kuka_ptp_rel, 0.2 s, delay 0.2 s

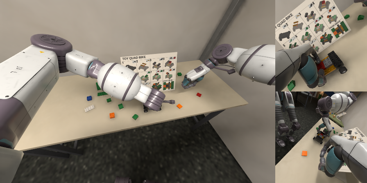R joints 117 59 -100 92 126 -70 -83, 682 -290 128, 1 0 -100, -27 96 0, 0, tips 23 48 132, 29 67 135, 9 55 81. L joints 115 23 -114 124 40 -90 122, 575 -32 41, 0 1 -100, -98 -22 0, 14, tips 25 -34 133, 26 -80 135, 9 -56 79. Torso joints 418. Base. Head 6 51. Camera 218 8 605, 63 7 -77, 11 -99 0

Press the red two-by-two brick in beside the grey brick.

R: SET_thumb({thumb_x 0.2, thumb_y -3.9, thumb_z 2.7})
R: SET_index({index_x 0.2, index_y 3.1, index_z 2.7})
R: SET_middle({middle_x 0.0, middle_y -0.4, middle_z -3.5})
L: PTP_REL {A1 0.13, A2 0.09, A3 0.18, A4 0.13, A5 0.19, A6 -0.10, A7 -0.12}
L: GRIP(0.1)
